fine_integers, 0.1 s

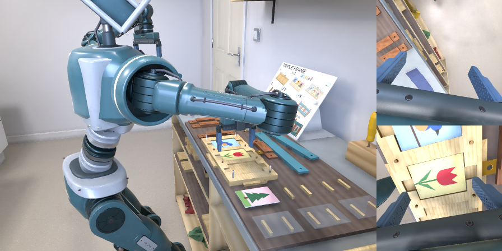R 392 -172 68, 0 0 -100, 94 -34 0, 110. L 302 331 326, 0 -1 -100, -47 88 -1, 110. Base. Camera -243 -872 515, 49 79 -36, 84 -54 -2
39150,-17229,6783,-25705,-18043,-40,11000,30175,33097,32554,7645,-30400,167,11000,0,0,0

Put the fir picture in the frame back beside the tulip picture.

37491,-20364,8202,-25708,-18030,-7,11000,30160,33079,32568,7646,-30405,164,11000,-9,22,-1
